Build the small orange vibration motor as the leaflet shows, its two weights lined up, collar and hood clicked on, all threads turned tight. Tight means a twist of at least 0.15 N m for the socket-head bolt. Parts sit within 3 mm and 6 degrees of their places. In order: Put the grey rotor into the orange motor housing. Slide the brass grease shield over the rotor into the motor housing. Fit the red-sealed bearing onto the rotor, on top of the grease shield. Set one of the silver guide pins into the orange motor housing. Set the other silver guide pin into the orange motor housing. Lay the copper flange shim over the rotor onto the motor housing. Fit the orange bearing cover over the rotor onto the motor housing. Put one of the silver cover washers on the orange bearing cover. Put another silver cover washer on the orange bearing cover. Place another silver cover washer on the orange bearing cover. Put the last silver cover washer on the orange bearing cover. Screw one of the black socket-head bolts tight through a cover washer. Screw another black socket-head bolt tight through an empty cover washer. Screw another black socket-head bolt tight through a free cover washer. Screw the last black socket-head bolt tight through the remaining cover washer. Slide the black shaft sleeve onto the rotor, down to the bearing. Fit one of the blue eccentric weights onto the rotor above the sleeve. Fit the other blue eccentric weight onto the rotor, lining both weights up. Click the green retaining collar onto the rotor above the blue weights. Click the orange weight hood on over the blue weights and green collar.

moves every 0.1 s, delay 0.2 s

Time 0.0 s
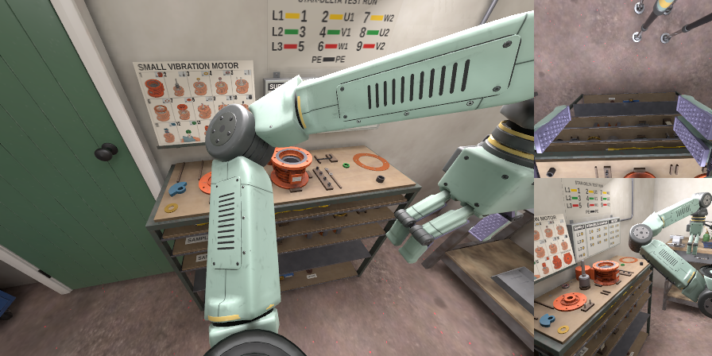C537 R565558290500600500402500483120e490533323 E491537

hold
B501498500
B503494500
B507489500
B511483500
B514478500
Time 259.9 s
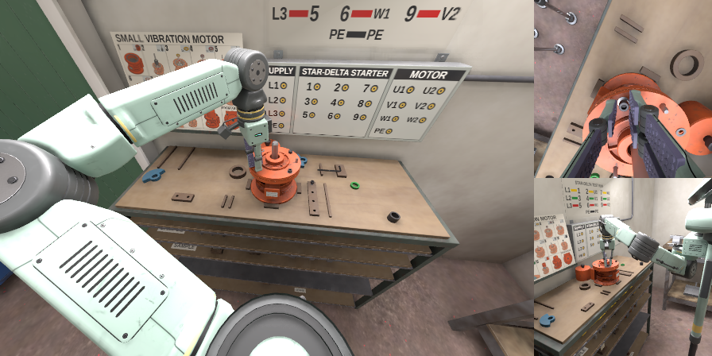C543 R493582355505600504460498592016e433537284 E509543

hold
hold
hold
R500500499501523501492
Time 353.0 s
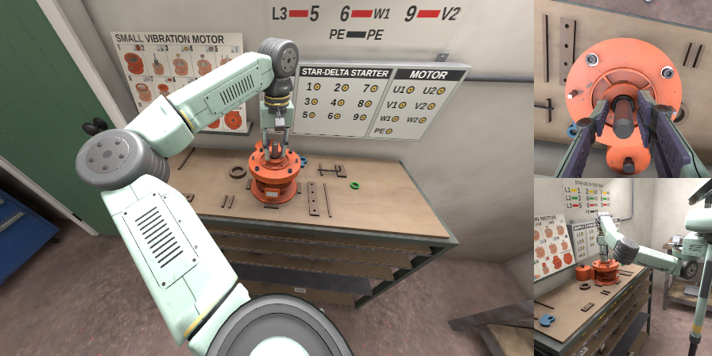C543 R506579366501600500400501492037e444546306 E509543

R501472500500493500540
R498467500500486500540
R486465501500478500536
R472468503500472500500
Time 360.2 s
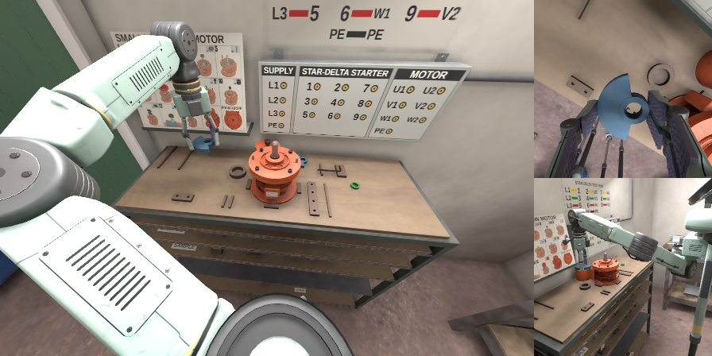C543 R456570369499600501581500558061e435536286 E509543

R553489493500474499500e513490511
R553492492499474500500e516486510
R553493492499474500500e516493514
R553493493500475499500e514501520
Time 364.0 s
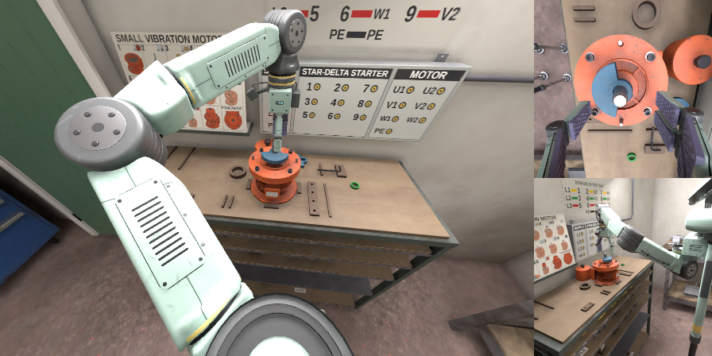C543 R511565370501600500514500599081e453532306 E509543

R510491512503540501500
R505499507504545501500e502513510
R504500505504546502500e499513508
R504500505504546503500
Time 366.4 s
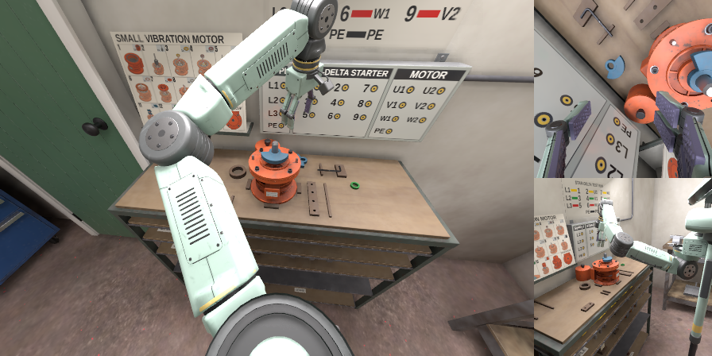C543 R524559387503596529417518448081e462544319 E509543

R508522510505540513500
R510536512503529510500
R511547513502517506500e499527510
R511553514501508502500
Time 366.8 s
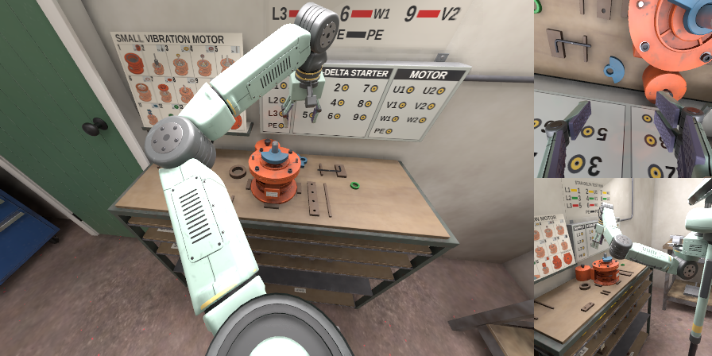C543 R528568392503594533400502503081e462549321 E509543

R511554513
R511553513
R510549512
R506531507
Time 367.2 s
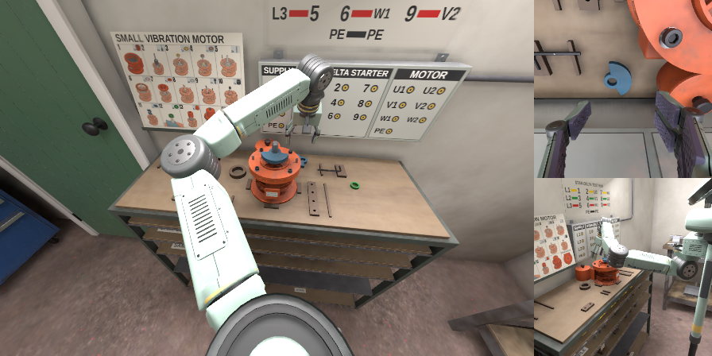C543 R532591398503594534400500510081e462561325 E509543

R502510502
hold
hold
R501513504
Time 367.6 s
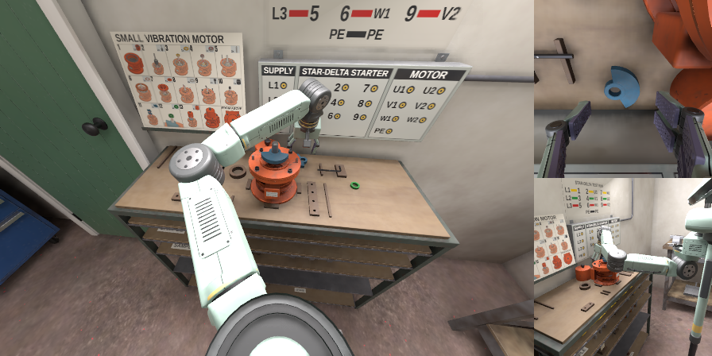C543 R534599400503594534400500510081e462565326 E509543

R503524507
R502520506
hold
hold
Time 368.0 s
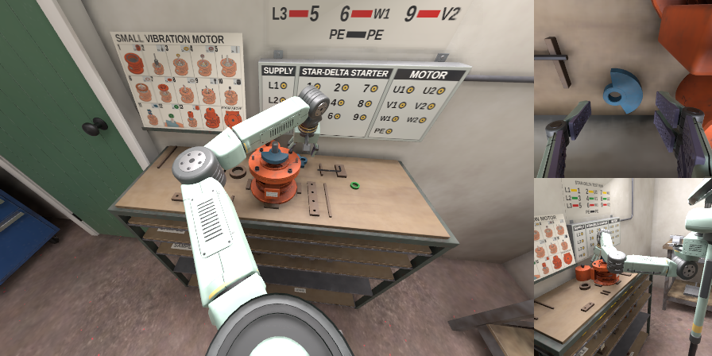C543 R535606402503594534400500510081e463568327 E509543

hold
hold
Re499487498
Re498471494
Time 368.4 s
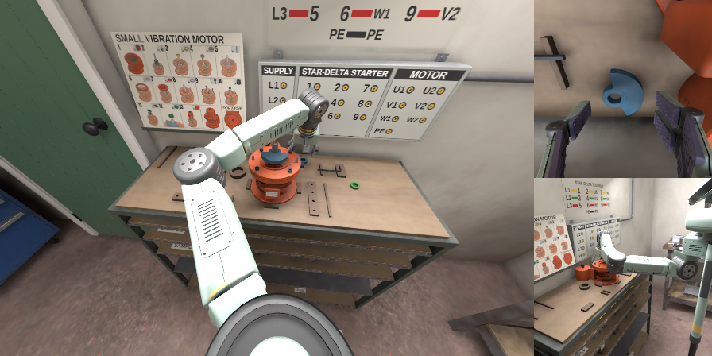C543 R535606402504594534400500510081e463568327 E509543

R500499500e500463492
Re502462491
R500500500500500500500e505464491
Re507464490
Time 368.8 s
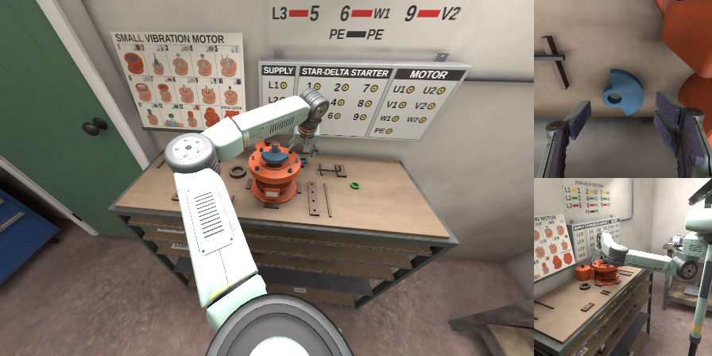C543 R535606402503594534400500509081e463554324 E509543

Re510464490
R501499499e512467490
Re514468490
Re512475491
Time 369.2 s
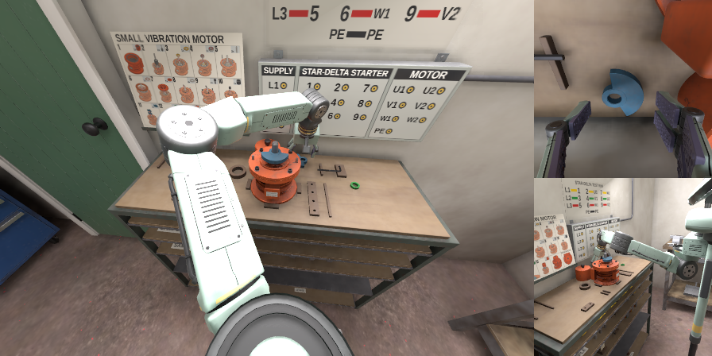C543 R535606402503594534400500509081e467539319 E509543

hold
hold
hold
R500506502500499500492e498508504
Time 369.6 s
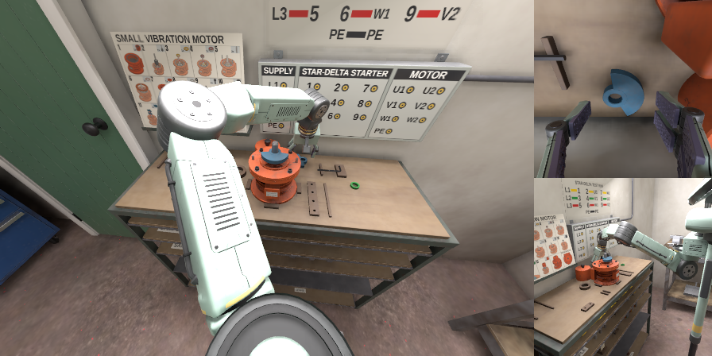C543 R535606402503594534400500509081e470532317 E509543

R500512504500498500500e497516508
R500513505e497516508
R500510504e497514507
R501508503e497513506
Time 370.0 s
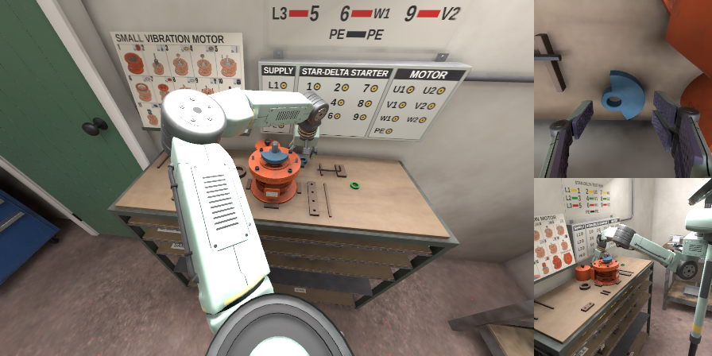C543 R535610403503594534400500508073e469537320 E509543

R500508503e498512505
R500506502e499507503
Re499503501
hold
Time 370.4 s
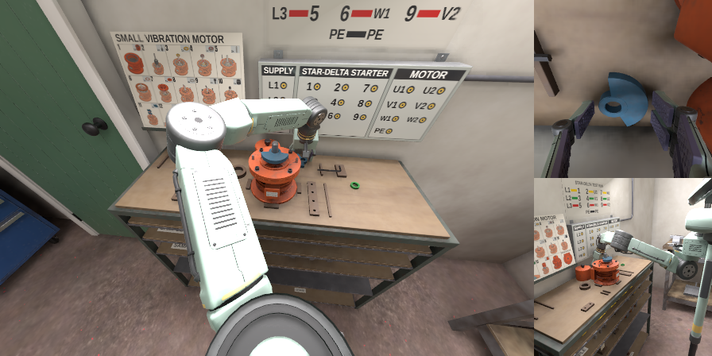C543 R535613404503594534400500508073e468542321 E509543

hold
R500500500500500500470
hold
hold
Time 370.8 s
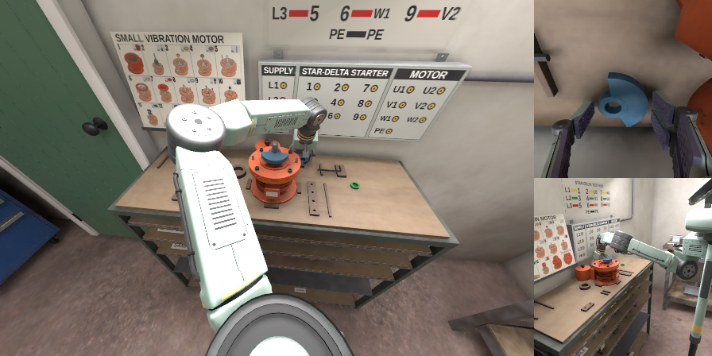C543 R535613404503594534400500508072e468542322 E509543

hold
hold
hold
hold
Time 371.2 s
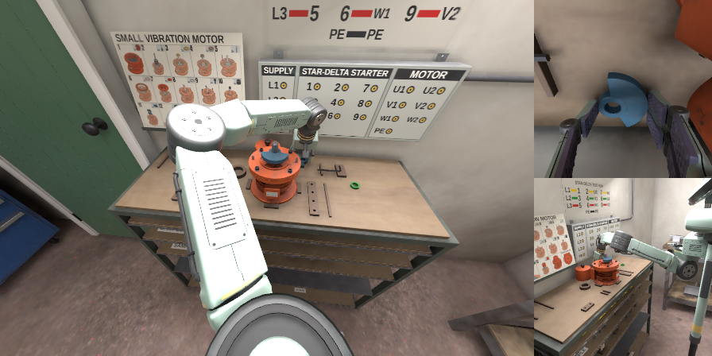C543 R535613404503594534400500508062e468542322 E509543

hold
hold
hold
R500494500
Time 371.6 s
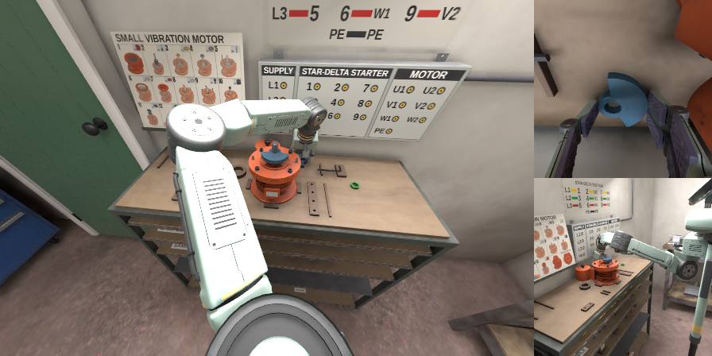C543 R535613404503594534400500508062e468542322 E509543

R500487499500499500500e498502500
R500477496499494500500e497505501
R499469493498488499500e499506503
R499459490497482499500e502504503
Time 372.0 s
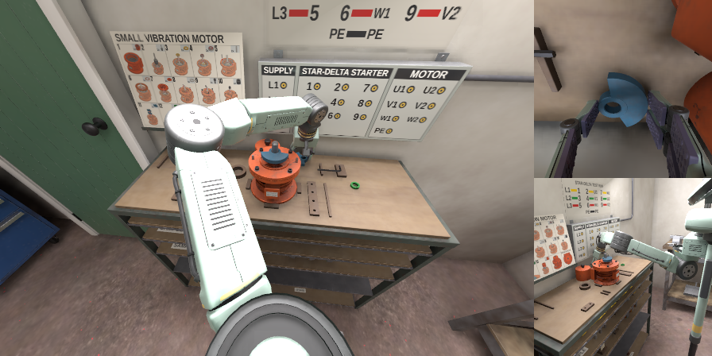C543 R535608403501594533400500504062e468543322 E509543

R498453487497478499500e506504505
R497450485497477500500e510501505
R495450483498475500500e512490501
R490452480498474501500
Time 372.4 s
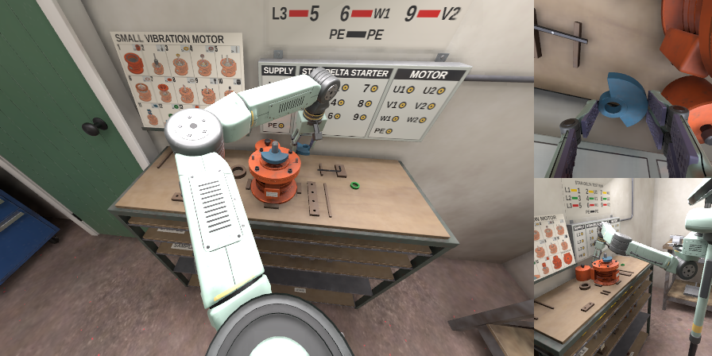C543 R534589398494596528403501474062e469544323 E509543

R484456477499474501500
R477462473500474501500
R472468470500475502500
R468473467500476502500
